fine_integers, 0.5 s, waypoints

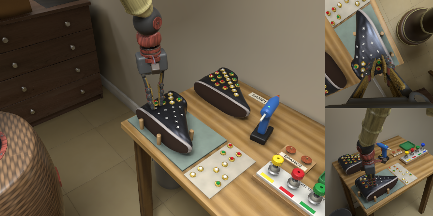R 568 91 122, 5 -7 -100, -96 26 -6, 19. Camera 226 -577 694, 38 68 -63, 88 -48 0
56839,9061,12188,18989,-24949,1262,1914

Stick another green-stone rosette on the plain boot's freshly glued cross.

56923,8891,10867,19021,-24987,1205,3447
